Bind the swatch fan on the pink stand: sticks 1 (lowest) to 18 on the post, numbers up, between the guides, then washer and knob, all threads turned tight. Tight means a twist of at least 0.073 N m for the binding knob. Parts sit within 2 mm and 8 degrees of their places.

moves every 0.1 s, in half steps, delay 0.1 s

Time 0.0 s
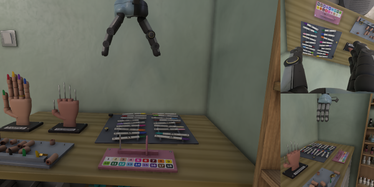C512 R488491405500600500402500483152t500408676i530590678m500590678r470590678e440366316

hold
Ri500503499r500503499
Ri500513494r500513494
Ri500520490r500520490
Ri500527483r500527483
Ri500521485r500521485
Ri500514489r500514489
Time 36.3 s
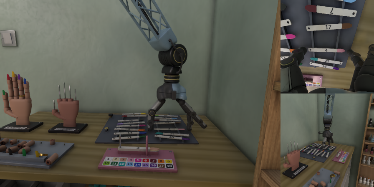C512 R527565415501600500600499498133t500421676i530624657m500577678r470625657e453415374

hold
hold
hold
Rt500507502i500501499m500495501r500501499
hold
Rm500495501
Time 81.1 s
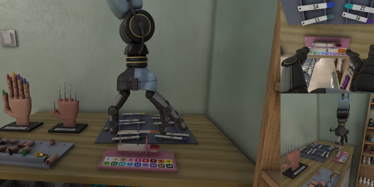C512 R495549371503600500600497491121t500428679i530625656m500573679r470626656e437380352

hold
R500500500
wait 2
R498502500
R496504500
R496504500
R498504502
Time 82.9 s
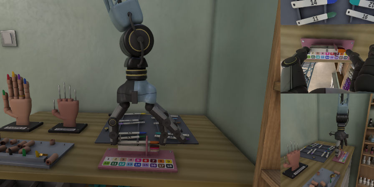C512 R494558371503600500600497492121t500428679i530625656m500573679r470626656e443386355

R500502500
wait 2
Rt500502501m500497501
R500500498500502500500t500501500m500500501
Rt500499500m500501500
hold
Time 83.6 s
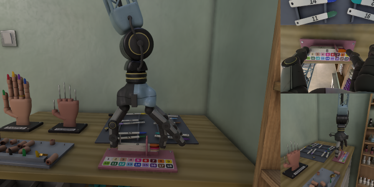C512 R494560371503600500600497491123t500428679i530625656m500574679r470626656e444386355

Rt500498500m500501500
Rt500498500
Rt500496500m500503500
Rt500494499m500503500
Rt500494498m500503499r500499501
Ri500499501
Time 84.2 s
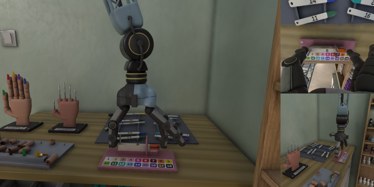C512 R494560371503600500600497491131t500423679i530625656m500578679r470626656e444386355

Rt500497498
Rm500501500
Rt500498499m500501500
hold
hold
R498488514t500502500m500497500
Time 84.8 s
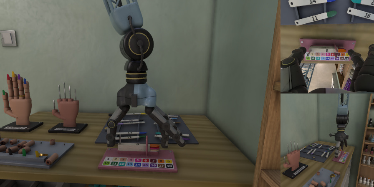C512 R494560371503600500600497491138t500418676i530625657m500580678r470625657e444386355

R498476532500494500500t500504500i500499502m500496501r500498502
R496472562500470500500t500501500i500501500m500500499r500500501
R494480586498442502500m500499500
R494488598498416500500t500502501i500498502m500494501r500497503
R494494598498400500500t500499499i500500499m500499500r500499500
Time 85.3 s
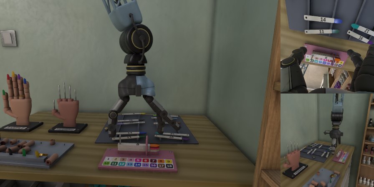C512 R493555385502600500598498519134t500420676i530625657m500577678r470624657e439386358

R494494594498392500500t500503500i500498501m500495501r500500499
R496496592498392500500t500500499i500501499m500503499r500503497
R494498590500392498500i500503497
R494500588500392498500i500503497r500505496
R494500588502392498500t500499500i500505496r500505496
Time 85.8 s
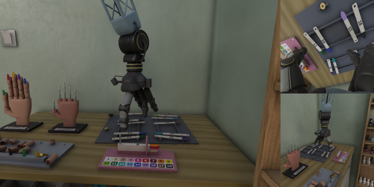C512 R492554409503600500539499592131t500421676i530621660m500576678r470621660e442390360

R496502590502394498500
R496502588502394498500i500505496r500501499
R494504588502392498500i500503497r500501499
R494504588504392498500
R496504588504392498500r500502498
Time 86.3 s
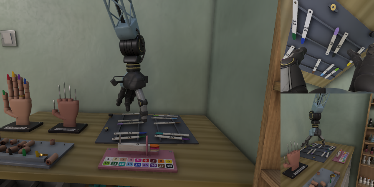C512 R491555433503600503446499584133t500420676i530624657m500577678r470623658e452398362

R496506588504396498500
R496508588504400498500
R496512588504406500500
R494514590504414500500
R496516578504440500500
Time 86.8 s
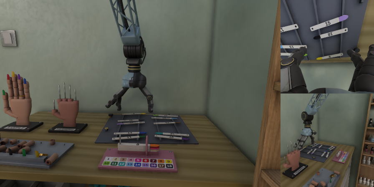C512 R489557456499600507400499509133t500420676i530625656m500577678r470623659e464413364

R496516562504470500500
R496516540
R498514522502498500500
R500508510
R500504502r500503497
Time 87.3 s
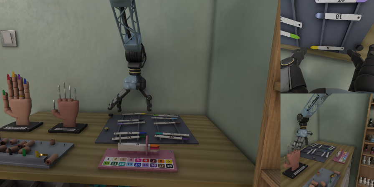C512 R489561468498600508401499487133t500420676i530625656m500577678r470623659e466426369

hold
hold
hold
R498508500
R496516500500502500500
R496520500
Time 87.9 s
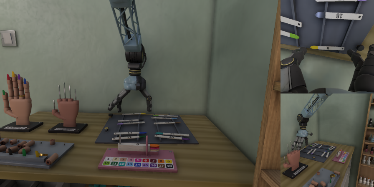C512 R489562468498600508401499487133t500420676i530625656m500577678r470622659e466428370

R498518500
R500514498
R500510500
hold
hold
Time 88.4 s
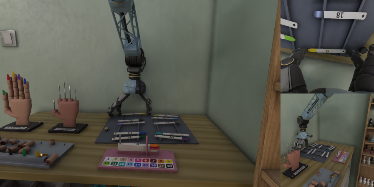C512 R488566468498600508401499488133t500420676i530625656m500577678r470622659e466429371

hold
Rt500507502i500501499m500495501r500502499
hold
Rt500507502m500495501
Rt500507502m500495501r500502498
Rt500507502m500495501r500503497
